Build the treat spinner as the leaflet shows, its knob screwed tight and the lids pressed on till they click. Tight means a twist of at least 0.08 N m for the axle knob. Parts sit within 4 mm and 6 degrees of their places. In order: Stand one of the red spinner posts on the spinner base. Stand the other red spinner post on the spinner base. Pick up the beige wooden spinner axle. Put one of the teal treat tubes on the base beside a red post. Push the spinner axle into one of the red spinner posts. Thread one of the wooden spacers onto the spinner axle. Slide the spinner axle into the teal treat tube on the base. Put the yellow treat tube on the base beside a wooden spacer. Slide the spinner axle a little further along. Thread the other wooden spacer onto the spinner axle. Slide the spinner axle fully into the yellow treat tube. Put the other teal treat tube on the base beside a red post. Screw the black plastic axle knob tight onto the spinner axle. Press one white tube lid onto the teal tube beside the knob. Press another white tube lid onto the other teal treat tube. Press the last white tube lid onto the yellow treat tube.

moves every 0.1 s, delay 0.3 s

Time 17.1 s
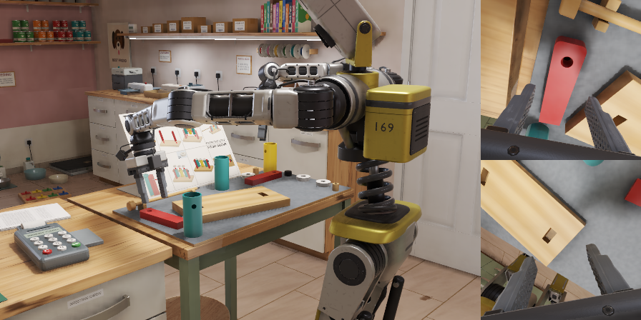C513 R519583676487594470519532593060e596531707 L442613614520596483564500577060e470541565

R506519528495537490500e508501500
R505519528495537490500
R505518528495536491500
R506519528495536491500
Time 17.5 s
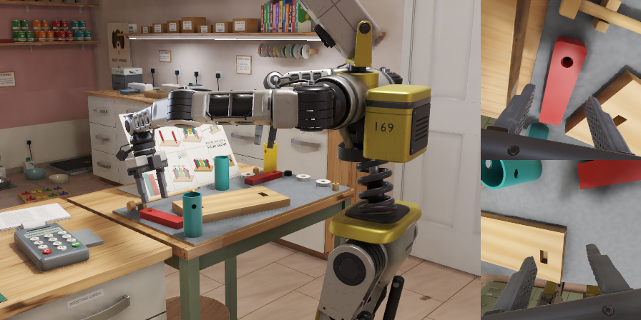C513 R521591688484594471568532565060e601535708 L442613614520596483564500577060e470541565

R506520528496537491500
R506520528496537490500
R506519528496537490500
R506519528496537491500
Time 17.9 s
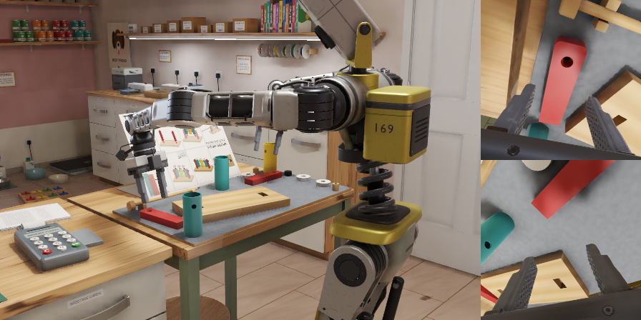C513 R523599700481594473596524517060e604536708 L442613614520596483564500577060e470541565

R506519528496537491500
R506518527497536492500e496502500
R504514520498529494500e494500501
R503509513499520496500
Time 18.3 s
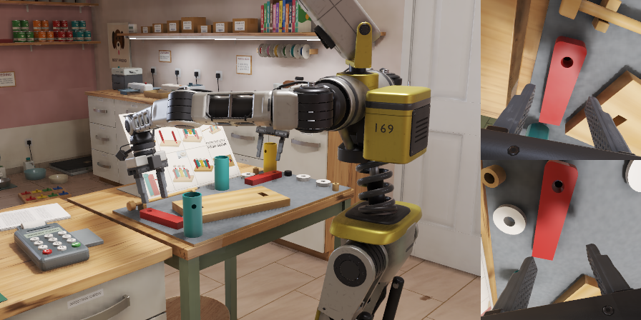C513 R526607713481596477592509463060e604538708 L442613614520596483564500577060e470542565

R502505507499510497500
R500501503500503499500
hold
hold
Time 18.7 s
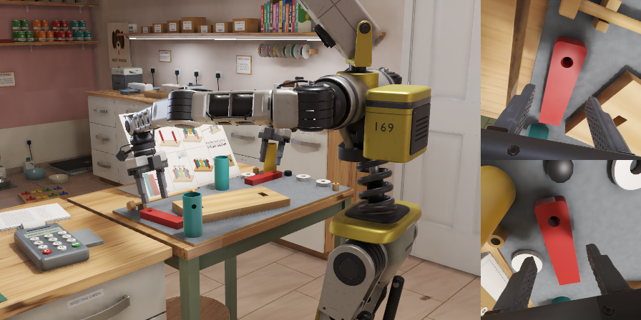C513 R527613720481597481572500431060e603539708 L442613614520596483564500577060e470541565

R498507498 L501508499
R496515495 L502516497
R495523494 L504524495500500501500
R495525494 L504526496501500501500
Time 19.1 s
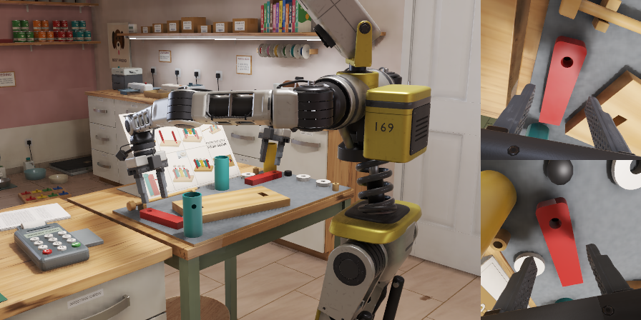C513 R527613721482597482571500430060e603539708 L442613614520596483564500577060e470541565

R496522495 L504523496
R496516497 L503515497
R498508499 L502508499
hold
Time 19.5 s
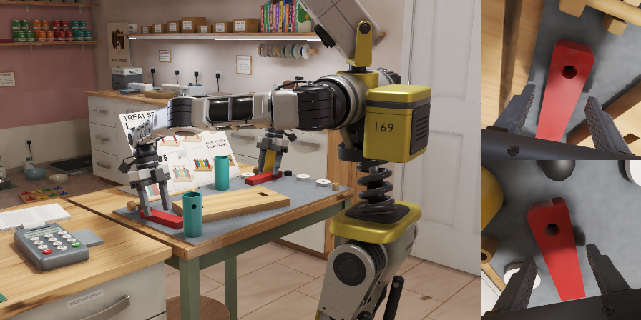C513 R525623718482597481572500430060e599542708 L443623612520597484564500577060e470545564

R500500500
R500500500500500500460 L500500500500500500460
R500500500500500500460 L500500500500500500460
R500500500500500500460 L500500500500500500460
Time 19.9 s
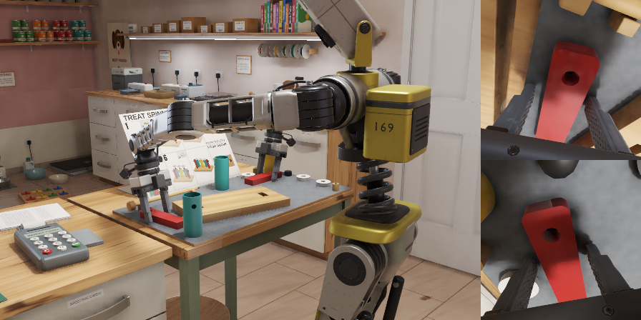C513 R524626717482597482572500430060e598544708 L444626611520597484564500577060e470547564

R500500500500500500490 L500500500500500500490
R500500500500500500490 L500500500500500500490
R500500500500500500490 L500500500500500500490
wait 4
R501486500500498501500 L500486500499498502500
R502471499500493502500 L501473500497495506500
R506459498501482505500 L503467501495487514500
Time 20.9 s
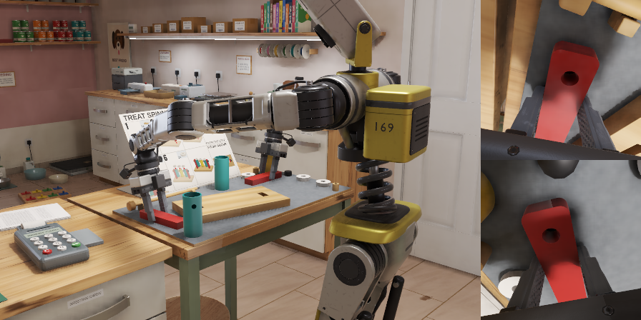C513 R524626717482597482572500430039e598544708 L444626611520597484564500577039e470548564

R512456496502472507500 L506469501492480522500
R516454496502467509500 L510470502492477527500
R519455495502466510500 L513471503494476528500
R521456495502466511500 L514472504497476529500
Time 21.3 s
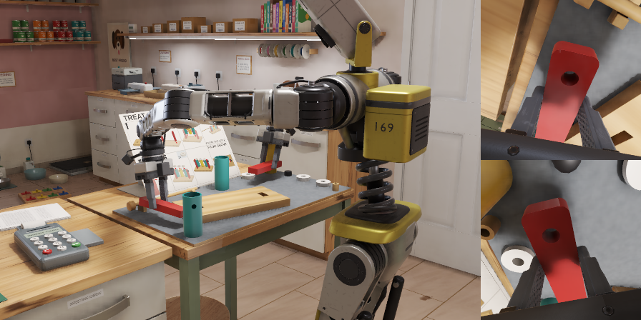C513 R526613717481596479583505445039e602541708 L445616612508598480552513584039e469540561

R521457494502467512500 L516473505499476530500e510471517
R522458494502467512500 L517474505502477530500
R522459495503468512500 L519474506504479530500
R517468496502474510500 L520476506506480531500
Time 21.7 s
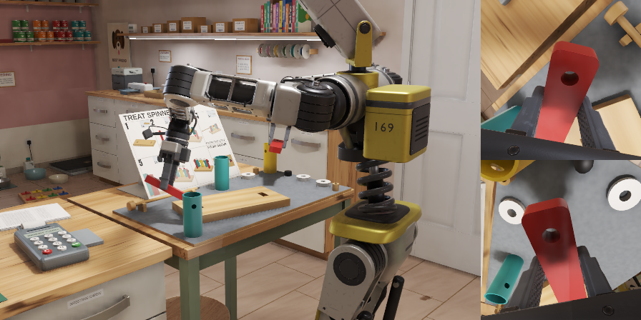C513 R535594715478594472598520491039e613536708 L450603613476592470510534594039e470527562

R512479497501482507500 L522480507508481532500
R506490499501491504500 L522489508510483532500
L521498507511485531500
L514506504510489525500
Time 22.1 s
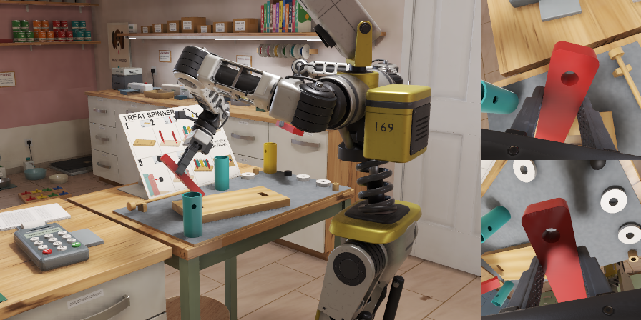C513 R543579713476591466588535532039e623534706 L458593616447576463468522592039e475518572

R499500500 L505510501508493517500
L500507500504496509500
L500503500
hold
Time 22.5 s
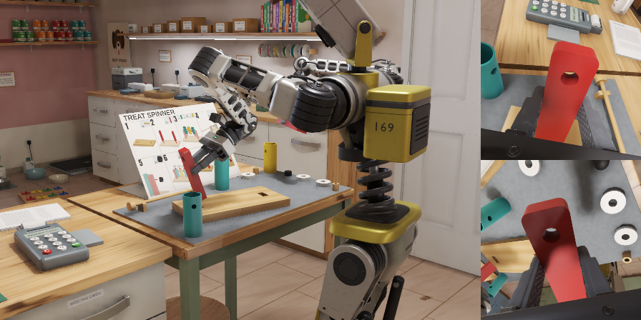C513 R544577713476591466586537536039e624534705 L466593618427555460448492585039e483519585

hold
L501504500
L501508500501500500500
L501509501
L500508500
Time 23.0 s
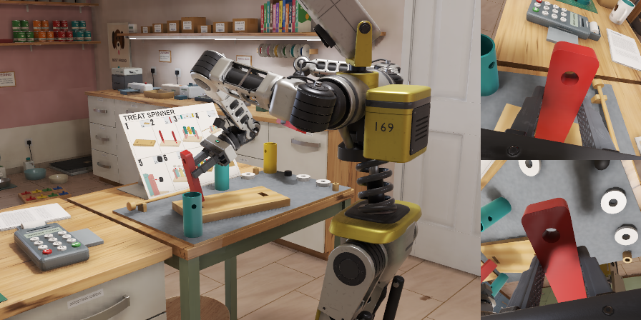C513 R544577713476591466586537536039e624534705 L466594618425552460446487583039e484521588

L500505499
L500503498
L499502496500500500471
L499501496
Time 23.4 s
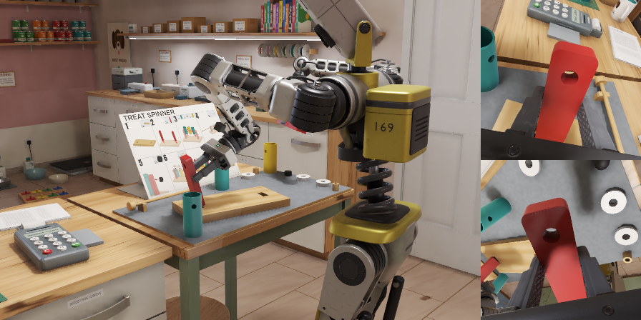C513 R544577713476591466586537536039e624534705 L466598618425553460446487583039e484523589

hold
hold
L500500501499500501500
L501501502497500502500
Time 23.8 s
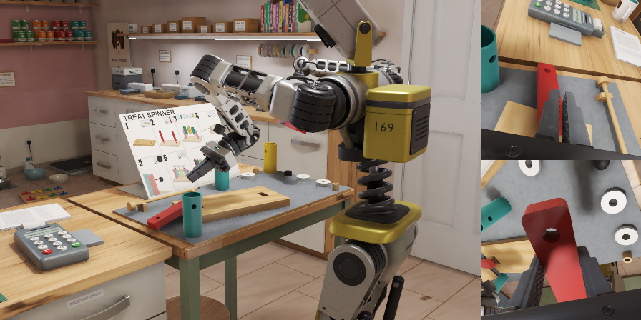C513 R544577713476591466586537536039e624534705 L466598617425552460446487583000e484524588

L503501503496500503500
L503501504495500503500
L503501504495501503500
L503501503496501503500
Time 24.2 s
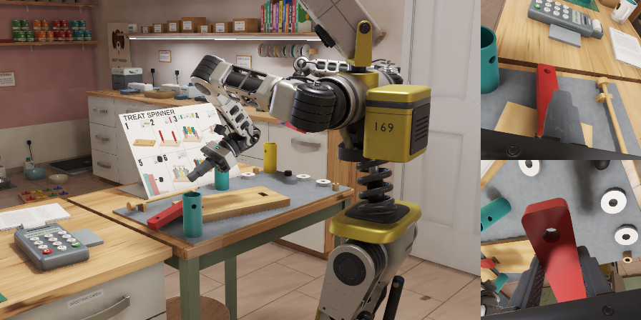C513 R544577713476591466586537536039e624534705 L466599617424551459446487583000e485524589

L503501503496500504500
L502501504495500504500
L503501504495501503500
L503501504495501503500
